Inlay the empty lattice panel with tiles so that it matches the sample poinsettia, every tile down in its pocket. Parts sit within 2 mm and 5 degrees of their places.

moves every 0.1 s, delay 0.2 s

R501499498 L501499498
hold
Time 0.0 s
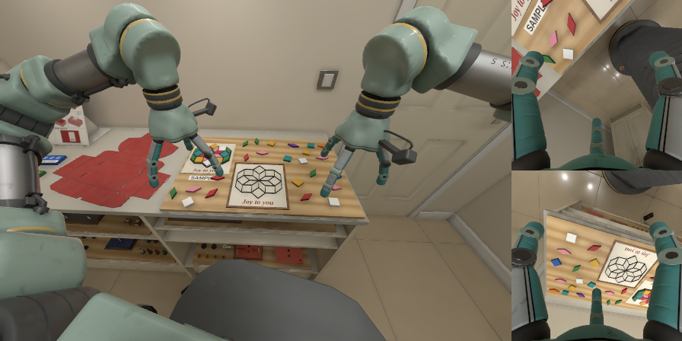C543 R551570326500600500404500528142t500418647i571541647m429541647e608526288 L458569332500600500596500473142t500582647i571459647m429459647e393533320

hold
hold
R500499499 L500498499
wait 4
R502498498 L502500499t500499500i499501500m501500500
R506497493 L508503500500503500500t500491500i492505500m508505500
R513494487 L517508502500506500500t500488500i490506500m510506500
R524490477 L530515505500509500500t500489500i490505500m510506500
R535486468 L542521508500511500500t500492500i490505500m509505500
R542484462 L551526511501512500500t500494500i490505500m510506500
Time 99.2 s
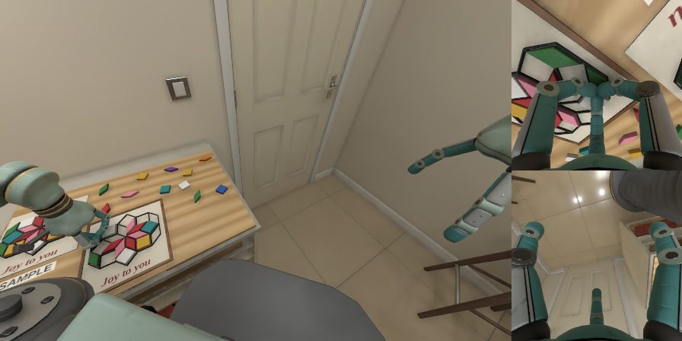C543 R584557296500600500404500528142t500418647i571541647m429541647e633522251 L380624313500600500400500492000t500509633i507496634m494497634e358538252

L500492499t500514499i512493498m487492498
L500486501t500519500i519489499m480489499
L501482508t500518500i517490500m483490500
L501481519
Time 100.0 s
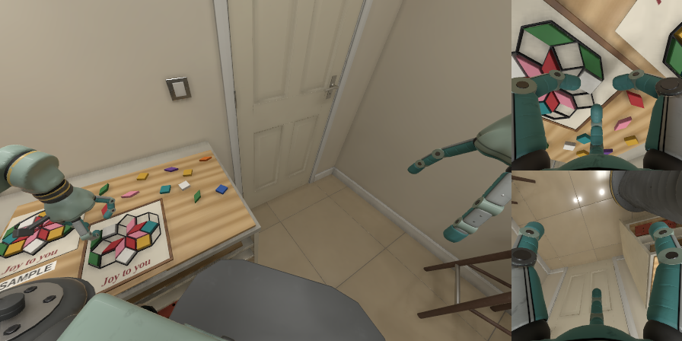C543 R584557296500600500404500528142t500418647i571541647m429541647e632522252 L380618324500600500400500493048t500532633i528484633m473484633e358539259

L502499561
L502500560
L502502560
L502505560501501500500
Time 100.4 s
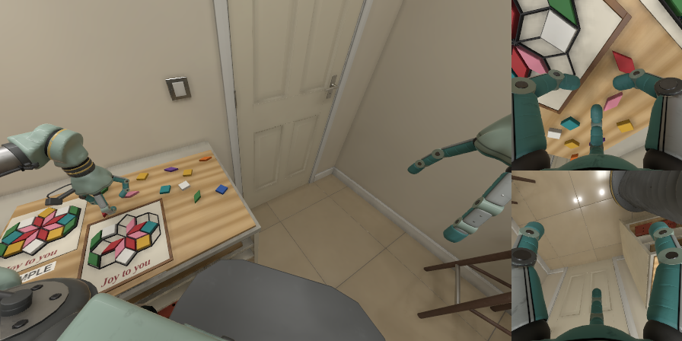C543 R584557296500600500404500528142t500418647i571541647m429541647e633522251 L381618344500600500400500494048t500532633i528484633m472484633e361550277

L502508560
L502511559e531529554
L502512554501501501500
L501512547
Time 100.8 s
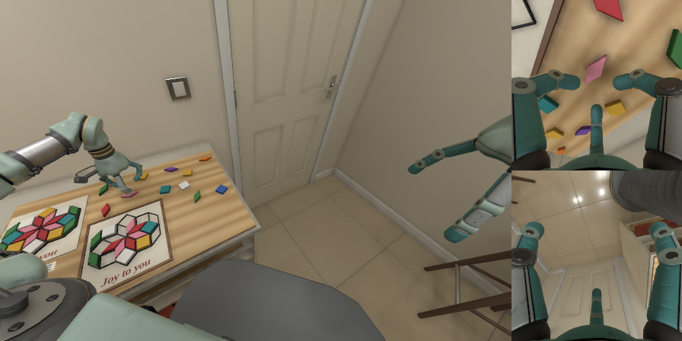C543 R584557296500600500404500528142t500418647i571541647m429541647e633522251 L381621365501600500400501494048t500532633i528484633m472484633e369563296

L501509534
L501507522
L500503511
hold
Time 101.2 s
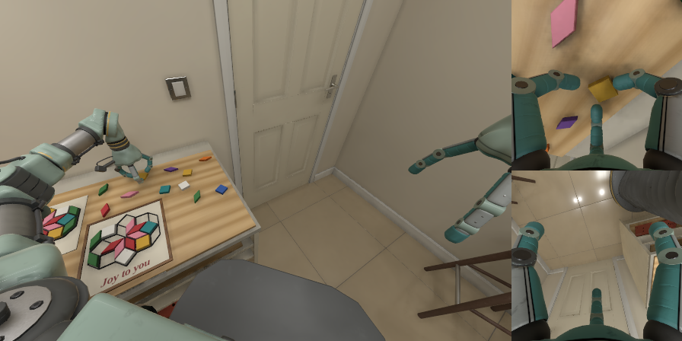C543 R583557295500600500404500528142t500418647i571541647m429541647e632522251 L381625379501600500400501495048t500532633i528484633m472484633e378567308

hold
hold
L501502499t500499500i498501500m501501500
L501505499500501500500t500496500i496502500m504503500
hold
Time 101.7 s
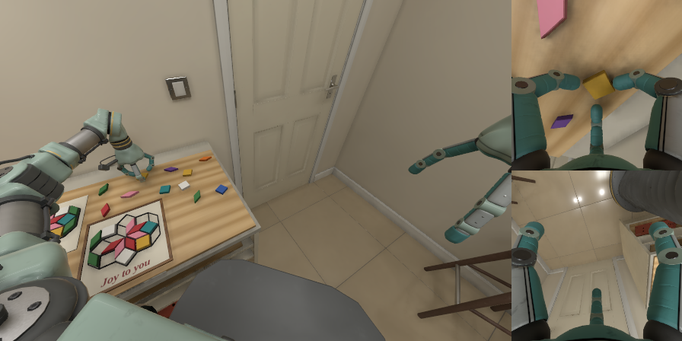C543 R583557295500600500404500528142t500418647i571541647m429541647e632522251 L381625380500600500400500495048t500532633i528484633m472484633e379568309

L501502498i496503500m504503500
L501499498t500494500i496503500m505502500
Lt500494500i496503500m505502500
Lt500499499i499500499m501500499
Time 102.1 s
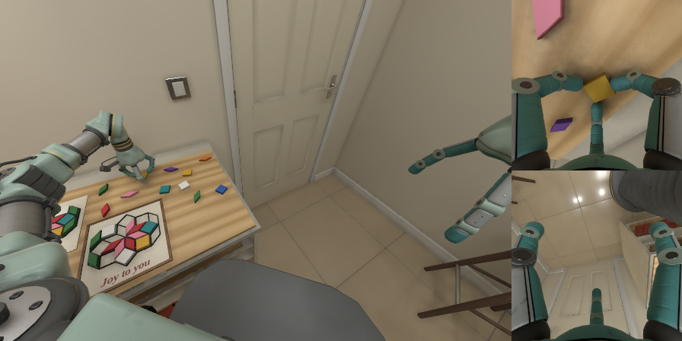C543 R583557295500600500404500528142t500418647i571541647m429541647e632522251 L381627380500600500400500496039t500528633i524487633m477487633e379568309

Lt500499499i497501498m503502498
Lt500499498
L501498499
L501493499
L501487498
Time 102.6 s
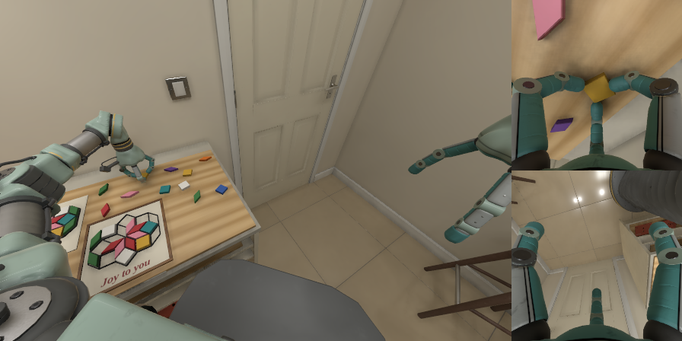C543 R583557295500600500404500528142t500418647i571541647m429541647e632522251 L381627380500600500400500496036t500526632i523487633m477487633e379568309

L502482491500502500500
L504480482500504500500
L507481468500506500500
L510483456500507500500
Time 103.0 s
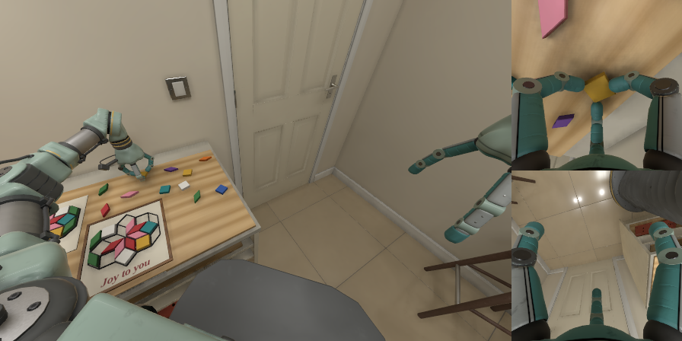C543 R583557295500600500404500528142t500418647i571541647m429541647e632522251 L382623379500600500400500497036t500526632i523487633m477487633e377566307

L512486447500508500500
L514489443500509500500
L514493442500509500500
L514497441499509500500
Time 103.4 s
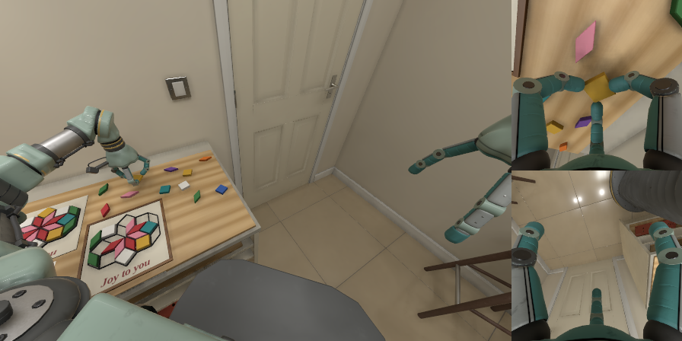C543 R583557295500600500404500528142t500418647i571541647m429541647e633522251 L385618365500600501400500505036t500526632i523487633m477487633e368561294

L514501442499509499500
L514504443499509499500
L513508447500508499500
L511510452500508500500
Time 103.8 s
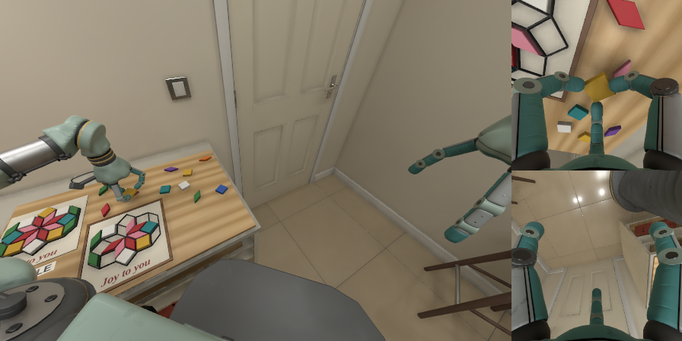C543 R584557296500600500404500528142t500418647i571541647m429541647e632522251 L389618346500600500401500516036t500526632i523487633m477487633e361552279

L509510463500507500500
L506507474499506499500
L504504486499504499500
hold
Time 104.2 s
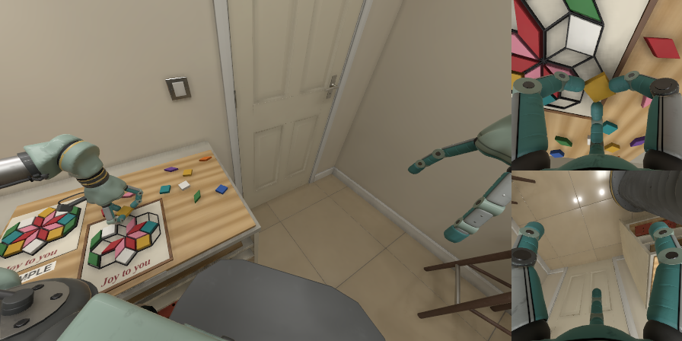C543 R584557296500600500404500528142t500418647i571541647m429541647e632522251 L393621331500600501403499525036t500526632i523487633m477487633e359545270

L501500498500501500500
hold
hold
L500500499
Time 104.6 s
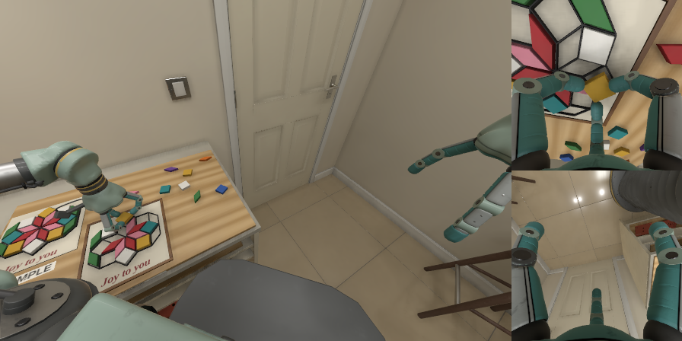C543 R584557296500600500404500528142t500418647i571541647m429541647e632522251 L394623328500600500404500528036t500526632i523487633m477487633e359545270

L499502499t500500501i496500498m504501497
L499505499
L499506499m503501498
L500505499t500499499
Li498502499
